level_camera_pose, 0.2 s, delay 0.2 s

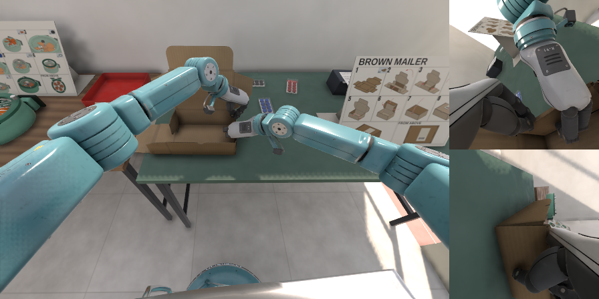R 40 481 446, -9 77 63, -99 -5 -9, 3, tips 18 41 122, 20 59 123, 5 59 124. L 37 422 479, -4 98 21, -97 1 -26, 0, tips 13 -43 125, 21 -50 125, 4 -51 123. Base. Camera 513, 0 79 61, 100 0 0
R510620362491577563401495491003t500500500i500500500m500500500 L509606370496598521403501474000t500500500i500500500m500500500 B500500500

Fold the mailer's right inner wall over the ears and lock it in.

R510624363490577563401495491000t498508498i500499500m499497499 L509609369495598519403500475000t503492498i500504499m500499502
